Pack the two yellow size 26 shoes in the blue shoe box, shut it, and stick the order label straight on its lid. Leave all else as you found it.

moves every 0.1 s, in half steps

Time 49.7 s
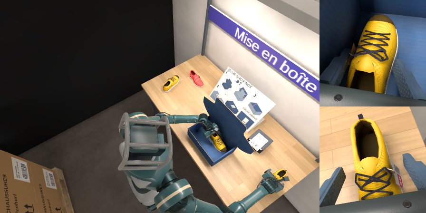C558 R653834308559573534550500414092e555785254 L571831371547574453416521450067e471799405

R500502500
R503500501500502500460 L498504501501500502510
R501498502500502500460
R500500500500500500460
R499500498500500500460
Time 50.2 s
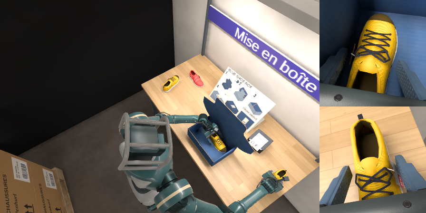C558 R653834308559573534550500413065e554785254 L570832371547575453416521450077e470799405

R499500498500500500460
R500500500500500500460
R500500500500500500490
R500500500500500500490
R500500500500500500490
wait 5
R500472500 L497472497
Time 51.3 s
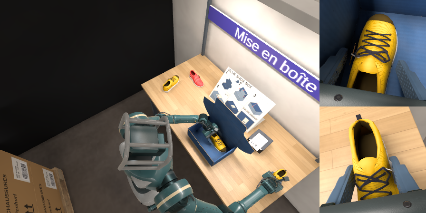C558 R653834308559573534550500413053e554785254 L570831371547575453416521450077e471799405

R497442499500498500500 L492442494e502494508
R484418497500494500500 L487414493e506488513
R467416494503488501500 L484402495500500500460e510482518
R441446491503476501500 L475402499500500500460e505482522
R417482490503466501500 L458416507497498499460
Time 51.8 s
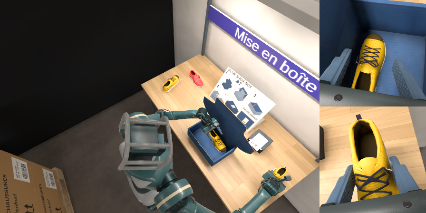C558 R643816306554573542561501420053e553781242 L565807370547575453417521449061e472796409

R403496497503462501500 L434446523497494497468
R398490509503460501500 L413478537497492497500
R393482520501460502500 L403496547494490495500
R393478527501462502500 L404502549494490495500e386516525
R394474529501462502500 L404506549496490495500
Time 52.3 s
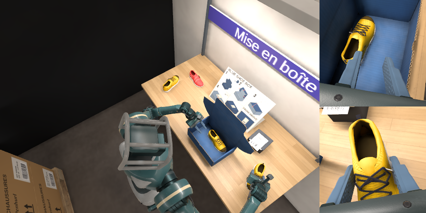C558 R615812310535573559584503446053e544777225 L541802382555571455423523441034e449798418

R392470531501462502500 L404508549496490495500
R394466537501462502500 L403506551494490495500
R396468543499462503500e496496493 L405502552494490495500e368474507
R400470550499462503500 L408494556496492495500e374464499
R405474557500462500500 L413484556497492497500e385456494
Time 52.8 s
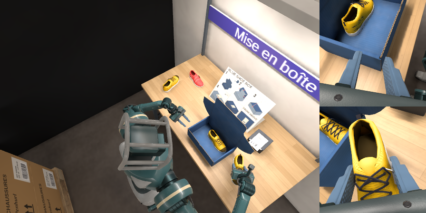C558 R588803321512573567598504478053e543774220 L515801396562566458430524433034e414793421

R409476566500462500500 L420466560496492499500e406454494
R413478571501462502500 L433448561494494500500
R421482575501464502500 L459430557495498504500
R427486581500464500500 L484414551494500508500
R434488585500466500500 L512406545495502510500
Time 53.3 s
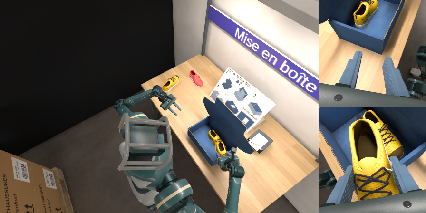C558 R565798342488573567599504513053e549781235 L503783411561566457431519430034e401781425

R439490588500468500500 L528408537497506509500
R452494574500474500500 L533428532497506509500e545408565
R461496558502478499500 L534448529499504509500
R469496549502482499500 L535458527500504506500e565484528
R467498554500482500500 L544462526500506506500e589516518
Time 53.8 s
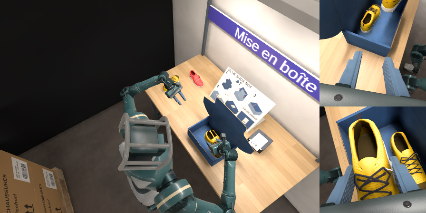C558 R553797361473573563593504536053e555785256 L513767419553571453426511434034e416764440

R461500564500478500500 L558468530500508508500e612514516
R458504567500476500500 L571472534501510510500
R467518554502480499500 L582478535504512511500
R478530536502488499500 L593486536506514513500
R490524516500494500500 L599492534506514513500e622446494
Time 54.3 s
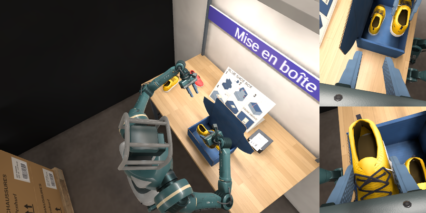C558 R544801375463573557586504551053e555786273 L535761428538577449418503443034e450762442

L596498533505512511500e605434488
L578510522507508508500
L556522506506504505500
L529518499504502501500
hold
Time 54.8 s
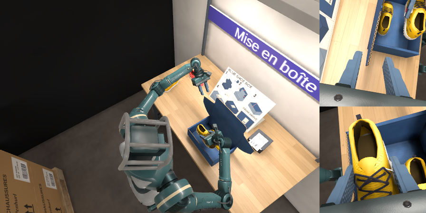C558 R545802375463573557586504552053e555786273 L550764431529581450414500449034e470752438

L501500502
hold
R500502500 L502500499
R501516502
R501534502
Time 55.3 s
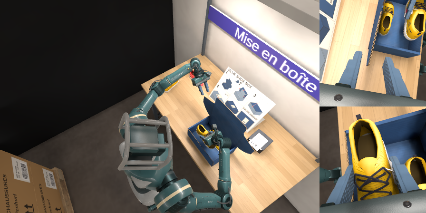C558 R544804375463573557586504552053e555787273 L550764431530581450414500449034e469752438

R501552504
R503564503
R503570501
R502568499
R500560500
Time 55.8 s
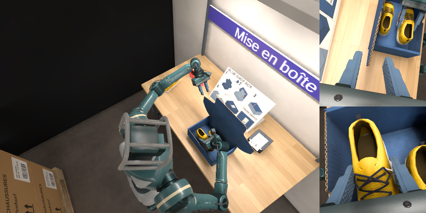C558 R545822375463573557586504552053e550792271 L550764431530581450414500449034e469752438

R500550500
R500540500
R500534500e485516500
R502528499
R502522499500502500510
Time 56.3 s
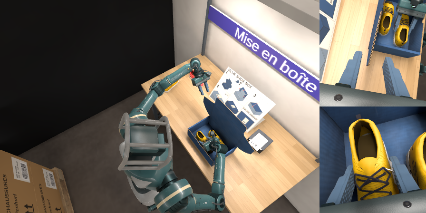C558 R545832375463573557586504552054e547796271 L550764432530581450414500449034e469752438

R500512500
R500504500500500500500
R500500500
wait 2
R500466500
R499430498500500500471
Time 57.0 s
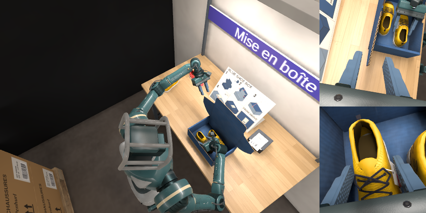C558 R545830375463573557586504551063e547796271 L550764431530581450414500449034e469752438

R499398498
R501382496499500503500
R512384477494510514500
R523396453487520531500
R535412431478528544500
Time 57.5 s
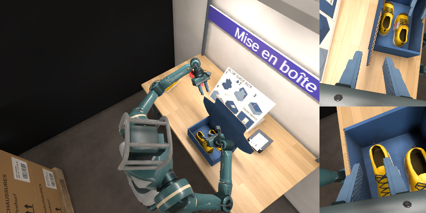C558 R547801370459572557589516544034e555786269 L550764432530581450414500449034e469752438

R544430417473534554500
R546440419470538558500
R546444427467538556500e511476467
R549444441464538553500
R548442454462540552500
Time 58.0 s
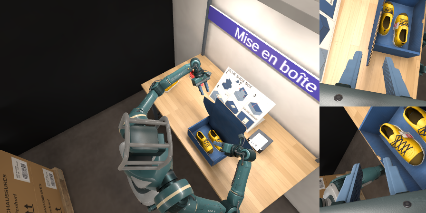C558 R560783350445563554576565501034e559779259 L550764431530581450414500449034e469752438

R550440466462542552500
R549438474463544549500
R547438483462544547500
R548438492464546547500
R547442498464546547500
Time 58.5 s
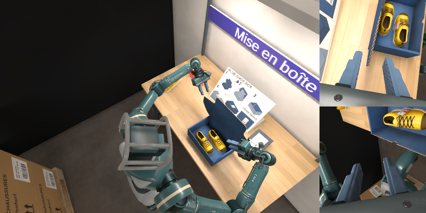C558 R573766344440556558529582451034e565768258 L550764431530581450414500449034e469752438

R548446500464546547500
R545450503464546547500
R544454505462546547500
R542458508464546547500
R543462510466548544500
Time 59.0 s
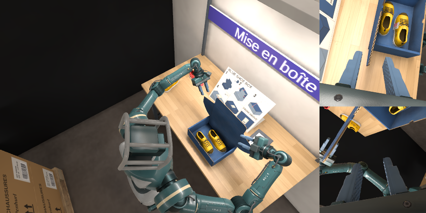C558 R586753345444551565468559426034e568757262 L550764431530581450414500449034e469752438

R541466512466548546500
R540468515466548546500
R539472519467548548500
R534478523470546545500
R514494533479536534500
